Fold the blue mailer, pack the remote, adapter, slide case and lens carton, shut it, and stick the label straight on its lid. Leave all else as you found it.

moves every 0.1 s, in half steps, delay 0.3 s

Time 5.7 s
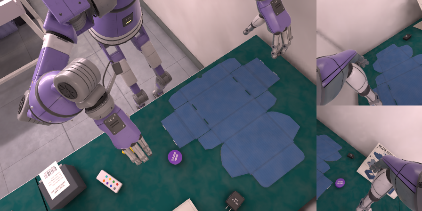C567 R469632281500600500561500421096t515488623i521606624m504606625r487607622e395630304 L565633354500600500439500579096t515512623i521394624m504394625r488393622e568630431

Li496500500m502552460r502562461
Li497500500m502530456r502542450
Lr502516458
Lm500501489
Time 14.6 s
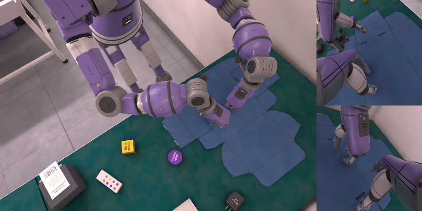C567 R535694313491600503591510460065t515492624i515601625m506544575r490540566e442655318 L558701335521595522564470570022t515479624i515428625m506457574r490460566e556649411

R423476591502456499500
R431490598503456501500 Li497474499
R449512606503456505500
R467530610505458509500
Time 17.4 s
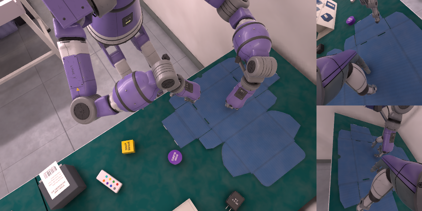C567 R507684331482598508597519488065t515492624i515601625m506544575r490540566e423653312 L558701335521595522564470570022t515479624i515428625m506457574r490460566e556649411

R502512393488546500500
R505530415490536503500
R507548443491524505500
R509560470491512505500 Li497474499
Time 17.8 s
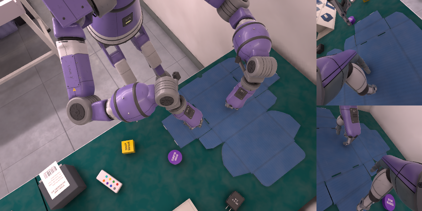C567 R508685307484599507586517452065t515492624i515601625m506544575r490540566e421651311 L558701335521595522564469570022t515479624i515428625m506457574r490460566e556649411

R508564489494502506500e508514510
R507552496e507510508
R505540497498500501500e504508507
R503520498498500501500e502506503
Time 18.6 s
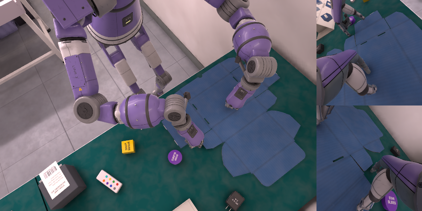C567 R510701296481598503577517438065t515492624i515600625m506544575r490540566e425655313 L558701335521595522564470570022t515479624i515428625m506457574r490460566e556649411

R507506501
R515506506
R520506512502500499500i501502499 Li497473499
R521506513504500495500
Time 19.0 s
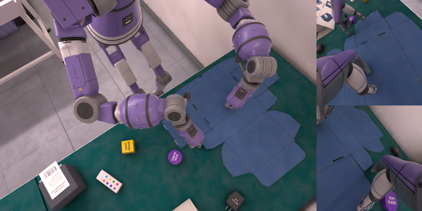C567 R509702296481598502577517438065t515492624i515600625m506544575r490540566e425655313 L558701335521595522564469570022t515479624i515428625m506457574r490460566e556649411

R513508507513500486500
R504508503519500476500
R498508501522500469500i506505499
R498510501524502469500i506506499
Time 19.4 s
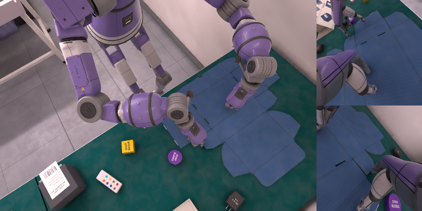C567 R513702298484599504576515437064t515492624i511598625m506544574r490540566e427656314 L558701335521595522564469570022t515479624i515428625m506457574r490460566e556649411

R499510503525502468500i507506499
R501510502525502468500i507507498
R502510503525502468500i508506498
R502508503525502468500i508507498
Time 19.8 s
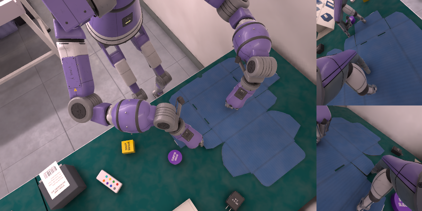C567 R512703297506598519577508437064t515492624i512598626m506544574r490540566e418659316 L558701335521595522564469570022t515479624i515428625m506457574r490460566e556649411

R505504504520500475500 Li497472499
R504502503514500483500
R503496501i503505498e490496499
R503490501503498496500t500502501i503505498
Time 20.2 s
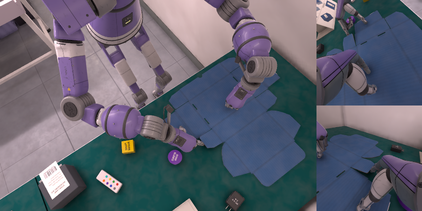C567 R512703298529589535576501435066t515491624i518600626m506544574r490540566e409662319 L558701335521595522564469570022t515479624i515428625m506457574r490460566e556649411

R508482502498496497500t500501500i502506497
R513478507495494496500i501506497
R522470511495494496500i500506497
R529464516495494498500i499506497
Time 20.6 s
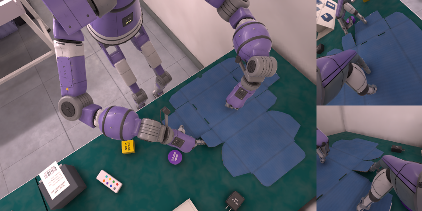C567 R513702298534586539576499435066t515493624i520602625m506544574r490540566e407662319 L559701335521595522564469570022t515479624i515428626m506457574r490460566e556649411

R537466521488490507500i498507496
R542474522479488516500i498507496
R550478527473488529500i498506496
R553484530468488541500i497505496
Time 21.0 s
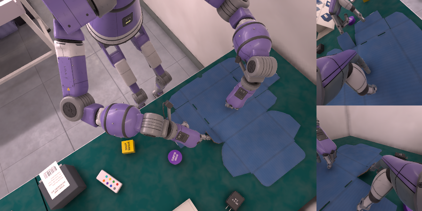C567 R517695301533587536579495438066t515493624i519604625m506544574r490540566e409661318 L559701335521595522564469570022t515479624i515428626m506457574r490460566e556649411

R554494527466484546500i498505497 Li497472498
R552504524468482545500i498505497
R544516521477484529500i500504497
R532526516491486509500i500504497
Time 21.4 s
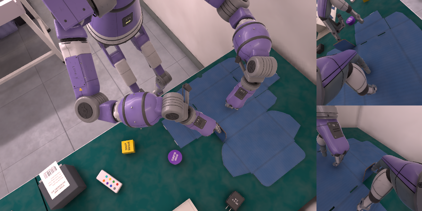C567 R527690307509598518585502447067t515493624i515606624m506544574r490540566e425657315 L559701335521595522564469570022t515479624i515428626m506457574r490460566e556649411

R525532511
R519534510i501504497
R515530506i502504498
R508524502
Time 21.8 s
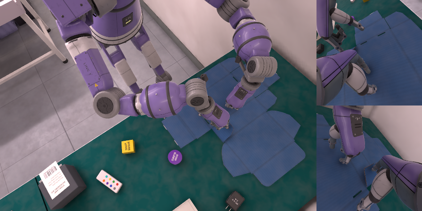C567 R534694311491599504589510456067t515493624i513606623m506544574r490540566e442653317 L559701335521595522564469570022t515479624i515427625m506457574r490460566e556649411

R504516500i501504498
Ri501504498
R502502499i501503498
Ri501503498
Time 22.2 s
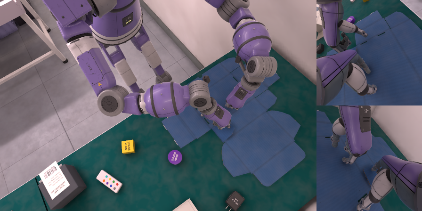C567 R537700313491599505589510456067t515493624i515606624m506544574r490540566e444655319 L559701335521595522564469570022t515479624i515427625m506457574r490460566e556649411

R499498498501498502500i500503498
R493476499501492502500i500504497 Li497473499
R483450503500484500500i500504497e482476476
R468434513500478500500
R454430528502470499500i500499500
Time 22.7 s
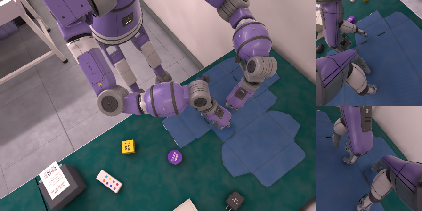C567 R536699313490599505590511457067t515493624i515605624m506544574r490540566e444655319 L559701335521595522564469570022t515479624i515427625m506457574r490460566e556649411

R437444556501464497500i500497501
R424460577501460497500i500497501
R423476588502458499500 Li497474499
R432488592503456501500e457500492
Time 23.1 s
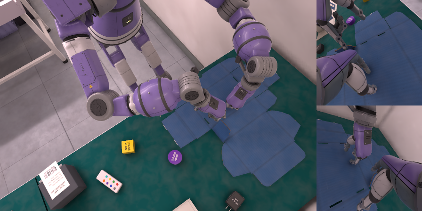C567 R528684318491600502596509475065t515493624i515602625m506544574r490540566e438650314 L559701335521595522564470570022t515479624i515427625m506457574r490460566e556649411

R450510603503456505500
R466530608505458509500
R478542608507460512500
R484550598507464512500
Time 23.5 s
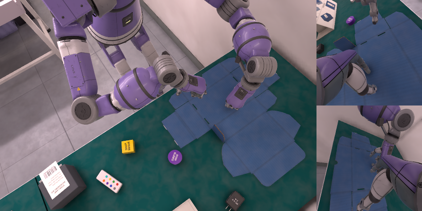C567 R514680336493600500600507502064t515493624i515599626m506544574r490540566e425651311 L559701335521595522564469570022t515479624i515428625m506457574r490460566e556649411

R490558565511474512500
R497564527515488510500 Li497475499
R501558506514496508500
R502546499510500506500
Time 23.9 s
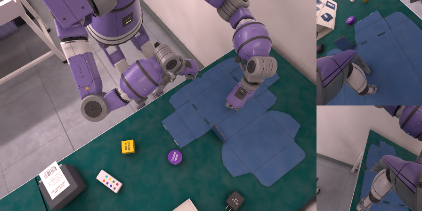C567 R507689361484599500593515535064t515493624i515599626m506544574r490540566e429656315 L559701335521595522564469570022t515479624i515427625m506457574r490460566e556649411

R503524496
R501510497503500501500
Li497475500
hold
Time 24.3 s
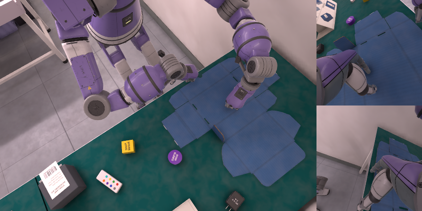C567 R506700363479597507591517539064t515493624i515599626m506544574r490540566e429661318 L558701335521595522564469570022t515479624i515428625m506457574r490460566e556649411

R503500496
R505506493
R508510486
R513510482497500499500
R515504478494500497500
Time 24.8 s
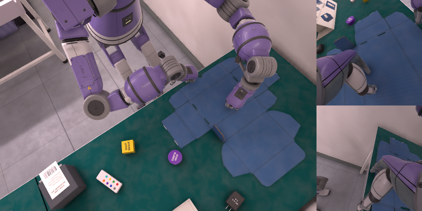C567 R506701363479597508591517539064t515493624i515599626m506544574r490540566e428661319 L558701335521595522564469570022t515479624i515428625m506457574r490460566e556649411

R508506486483500491500i499502499
R503506494473502485500i497504498 Li497475499
R498508497469502481500i495505498
R496508497465502478500i494507497
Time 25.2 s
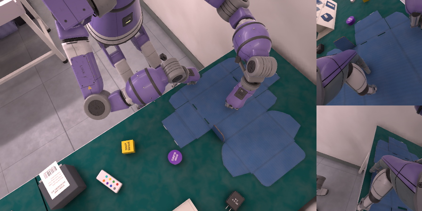C567 R508702361480598506590516539063t515493624i518598626m506544574r490540566e429661319 L558701335521595522564469570022t515479624i515428625m506457574r490460566e556649411

R496510497463504479500i493507497
R499510498463504479500i492507496
R500510496466504480500i492508496e492516514
R502510495465504478500i491508496e491516517 Li498475499
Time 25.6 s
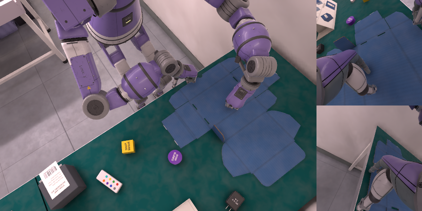C567 R508702361494599486592511538063t515493624i520597627m506544574r490540566e426663320 L558701335521595522564469570022t515479624i515428625m506457574r490460566e556649411

R502510492465506478500i492509495
R503508496465506478500i492508495
R503504496469504481500i493508495
R503498496475504484500i494508495 Li499477499
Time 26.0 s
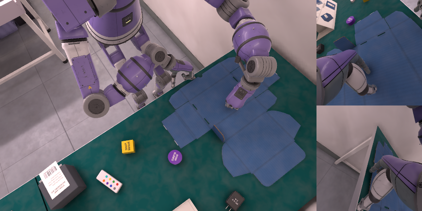C567 R508703362510592463593504536064t515493624i517598626m506544574r490540566e423666323 L559701335521595522564470571023t515479624i514426625m506457574r490460566e556649411

R503492494485504490500i496509495
R505484493i496509495
R509476488498502497500i497509495 Li499478500
R514472481501502497500i497509495
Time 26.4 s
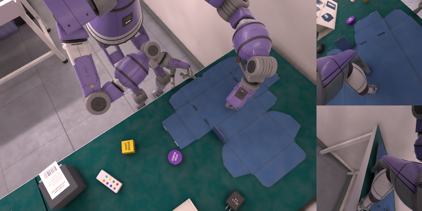C567 R507704362521581445594499535065t515493624i513601625m506544574r490540566e421670327 L559701335521595522564470571023t515479624i514426625m506457574r490460566e556649411

R520464470506502503500i498509495
R525458463514504508500i498509495e525470468 Li500478500
R530460458526506513500i498508495e526462465
R532466455537508516500e523460467
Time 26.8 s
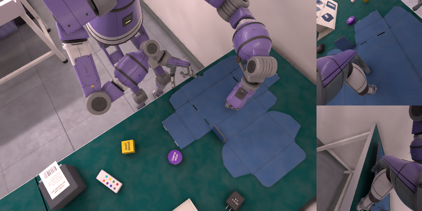C567 R508700360523578442594498535066t515493624i513603624m506544574r490540566e422670327 L559701335521595522564470571023t515479624i515426625m506457574r490460566e556649411

R531472449539512517500i498507496 Li500479500
R528478443537516518500 Li500480500
R525488438538518520500i497505496 Li500480501
R522498440536516519500i496503497
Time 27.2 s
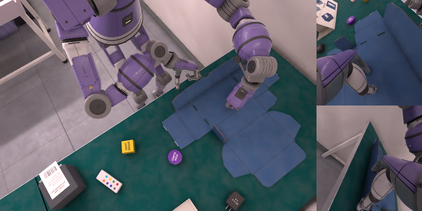C567 R513692353513589456595502533067t515493624i515606623m506544574r490540566e427662320 L559701335521595522564470571023t515479624i515426625m506457574r490460566e556649411

R518508446530514517500i496501498 Li499481501
R515512453524514514500i496500498
R510510469514510508500i497500498
Ri497500498
